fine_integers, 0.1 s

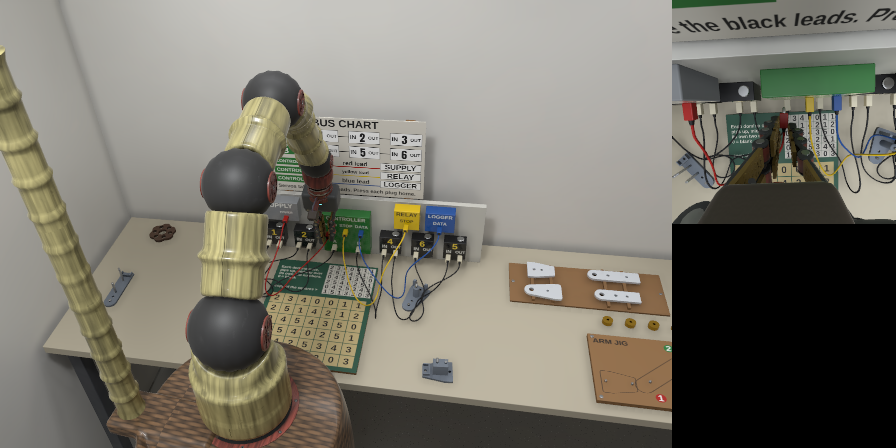R 727 71 136, 17 1 -99, 8 -100 0, 12. Base. Camera -543 -373 1264, 74 24 -63, 27 -96 -5
72678,7147,13582,-31197,-1213,-2697,1194,0,0,0

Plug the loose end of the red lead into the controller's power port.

73183,7200,13018,-31222,-1358,-2745,0,-3,3,-1
